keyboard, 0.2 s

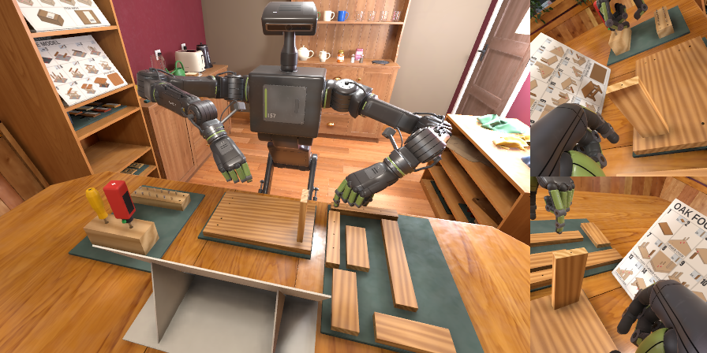R -56 422 621, 32 94 11, 42 -4 -91, 10, tips 17 28 106, 18 62 107, 6 44 74, -10 40 66, -21 39 59. L 232 445 537, -11 99 10, 98 10 17, 46, tips 15 -5 125, 15 -88 125, 6 -44 74, -10 -40 66, -22 -40 59. Base. Camera 1397, 0 56 83, 100 0 0

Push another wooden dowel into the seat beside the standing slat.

R> a28 f11 w14 e7 j3 x4 thumb 0 3 0 index 0 2 1 ring -1 0 0 little 0 0 1 L> d7 f23 s19 k5 e7 l1
